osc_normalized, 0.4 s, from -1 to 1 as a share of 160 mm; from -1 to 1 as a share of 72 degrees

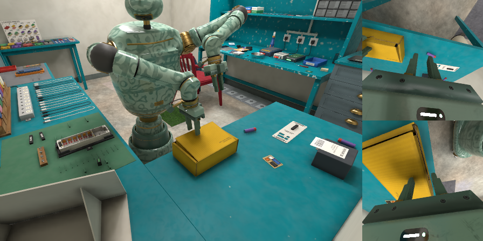R 516 -42 99, 7 12 -99, -100 2 -6, 44. L 426 188 197, 35 0 -94, 0 100 0, 24. Base. Camera 1046 -491 578, -69 50 -53, 59 81 -1

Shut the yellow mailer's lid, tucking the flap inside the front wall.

[0.002, 0.003, -0.054, 0.002, 0.130, 0.001, 0.21, 0.000, 0.000, 0.000, 0.000, 0.000, 0.000, 0.56, 0.000, 0.000, 0.000]
